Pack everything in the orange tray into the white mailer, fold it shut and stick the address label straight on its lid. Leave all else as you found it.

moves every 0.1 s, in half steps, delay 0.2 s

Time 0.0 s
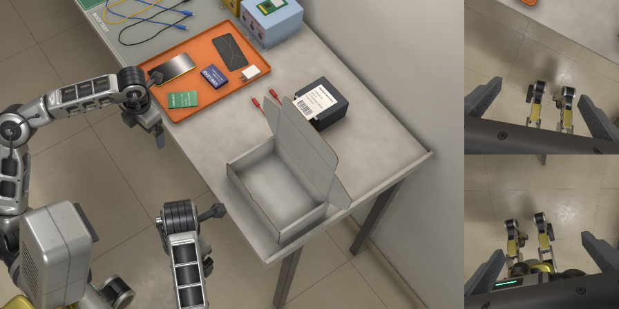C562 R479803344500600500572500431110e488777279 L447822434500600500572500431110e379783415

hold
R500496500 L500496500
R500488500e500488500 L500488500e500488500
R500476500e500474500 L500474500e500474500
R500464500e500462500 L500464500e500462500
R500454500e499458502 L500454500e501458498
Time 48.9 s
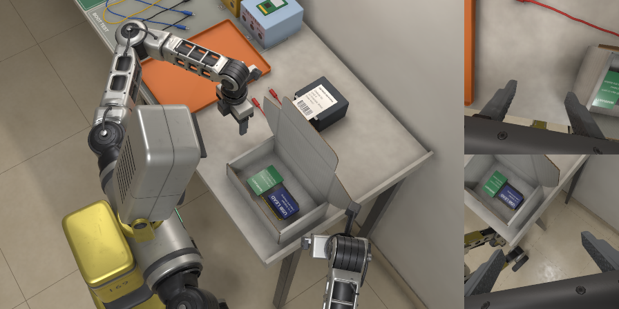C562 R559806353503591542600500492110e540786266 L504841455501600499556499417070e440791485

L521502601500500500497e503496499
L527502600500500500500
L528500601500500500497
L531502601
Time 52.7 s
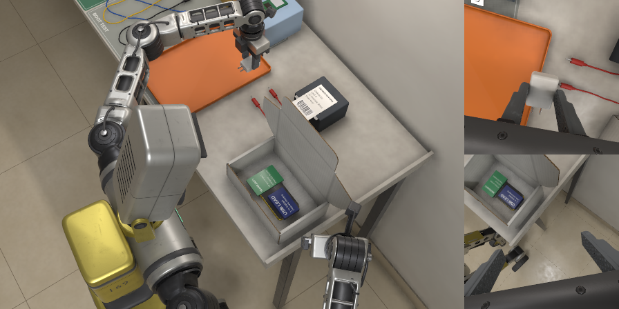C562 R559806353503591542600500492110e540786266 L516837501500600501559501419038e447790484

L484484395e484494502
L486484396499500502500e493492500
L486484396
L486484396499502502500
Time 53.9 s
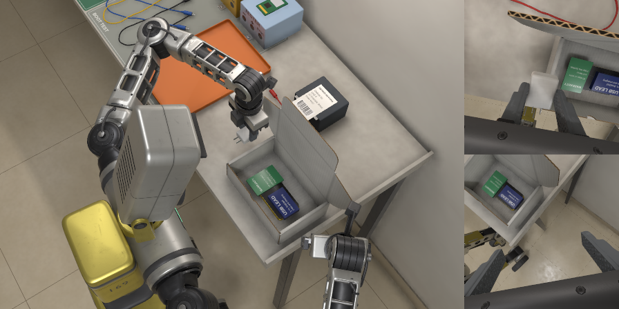C562 R559806353503591542600500492110e540786266 L515830435500600501556500417038e456783480

L559526417498502499500
L559524417
L559526417500502500500
L554526423
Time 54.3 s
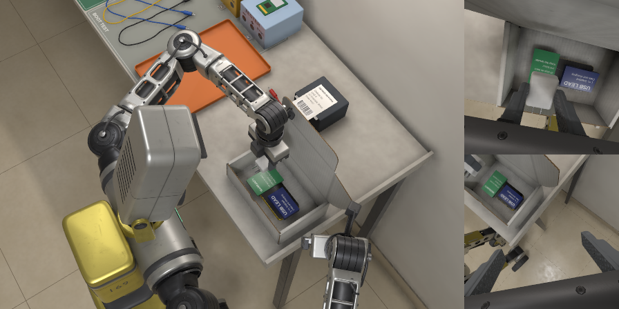C562 R559806353503591542600500492110e540786266 L529836414500600500556500417038e479784467

L532516452
L511504483
hold
hold
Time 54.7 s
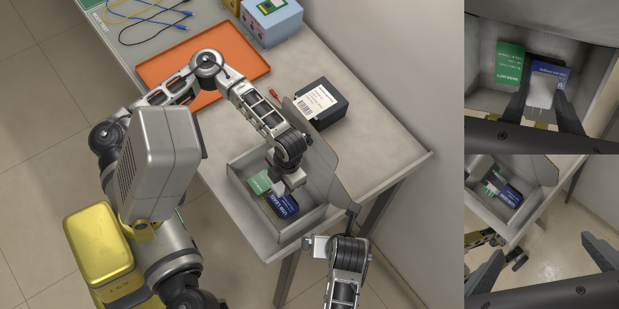C562 R559806353503591542600500492110e540786266 L536840403500600501555501417038e489786458

L499540502
L499578502e502532504
L497578501
L498552499498500499512
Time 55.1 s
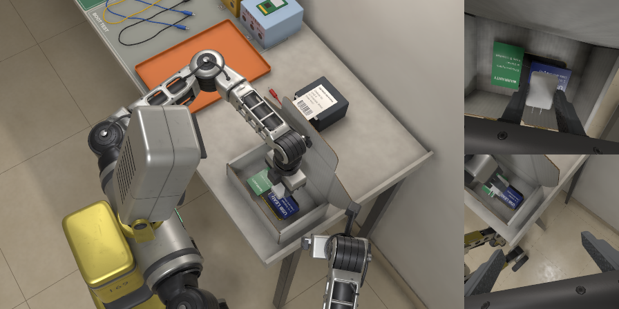C562 R559806353503591542600500492110e540786266 L536845403500600500555500417038e489788458

L500526500
hold
hold
L500500500
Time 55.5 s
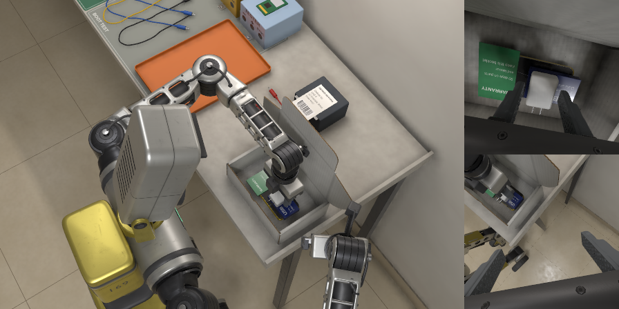C562 R559806353503591542600500492110e540786266 L536855403500600500555500417050e489793458

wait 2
L495454504501508498500
L488412507499520497497
L475408512498538492500
L464430517499554490500
L461450519499560490500e455476538
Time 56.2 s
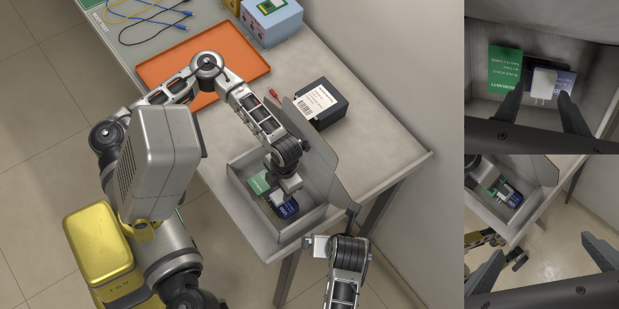C562 R559806353503591542600500492110e540786266 L534843404503600499546498411047e485787461

L462462518498562489496
L462470518498562489500
L462474518498562489500
L460474516498564489500
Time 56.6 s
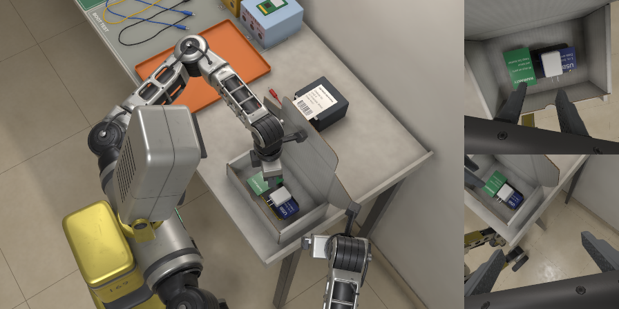C562 R559806353503591542600500492110e540786266 L526832409510599495503495400043e476784470

L460472516498564489496
L459472518501562488500
L459474518501562488500
L460474516498562489500e447506525
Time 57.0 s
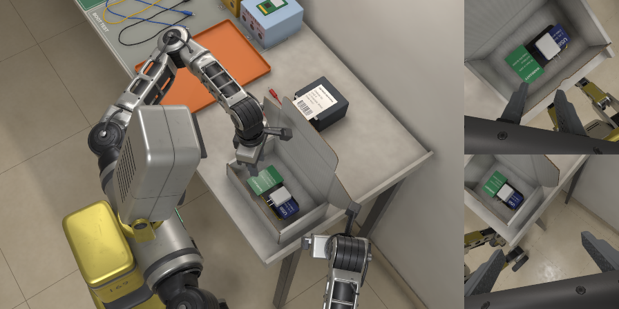C562 R559806353503591542600500492110e540786266 L518827412515598488462495408039e468785475

L461476515497558491500e451504520
L476484510500536493500
L491494503501514498497
hold
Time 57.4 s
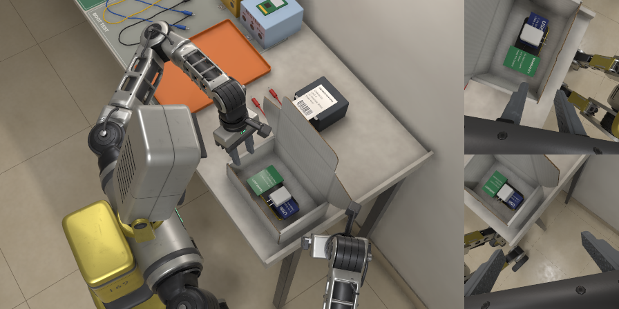C562 R559806353503591542600500492110e540786266 L509821416517596479423500436039e455787481

hold
hold
hold
B495500503
B482500510
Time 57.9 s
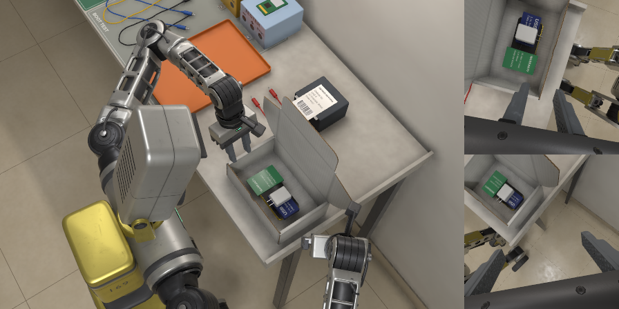C562 R559806353503591542600500492110e540786266 L508821416516597479421500439036e455787481

L498500499 B467499518
B458499523
B458499523
B468500518
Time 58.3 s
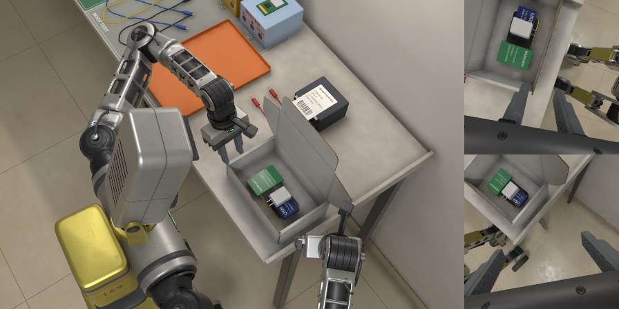C562 R551806352501591542600500496110e534786264 L498821414517597480423500436036e439787475

B485500509
hold
hold
hold
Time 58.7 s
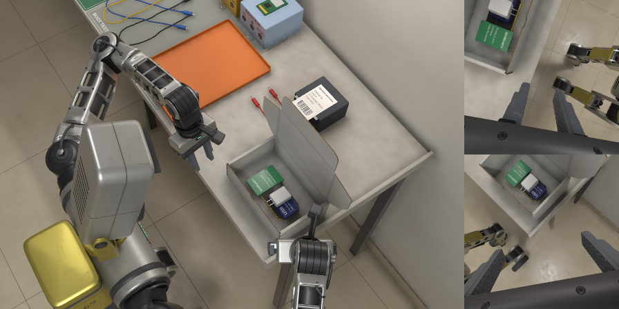C562 R540806351500591542600500500110e529786263 L485820410518597481426501432036e427787471

hold
hold
hold
R519500522496490499488 L527490528502502501500
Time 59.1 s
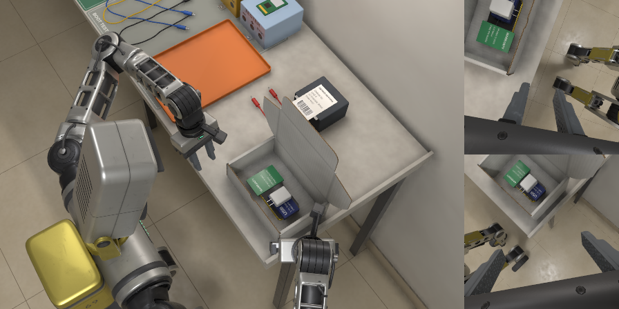C562 R541806352500591542600500500110e530786263 L486821411518597481426500432036e428787471

R538498545491478496475 L552480555503506502500
R549500557488474497500 L565478568502506504500
R547500556488474497488 L565478565503506502500
R545500555489474495500 L563476564503506502500
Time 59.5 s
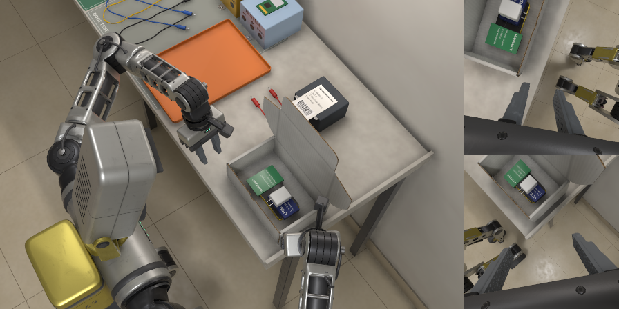C562 R545806356497592539600499508085e533784270 L492819416516597482425500434036e430787471

R546500553491476496488 L565476565503508502500
R548498554491476496500e515480582 L565478565503508502500e536482483
R548498554489474495487e510478586 L563476564504506501500
R546498553489474495500e505480593 L562474566504506501500
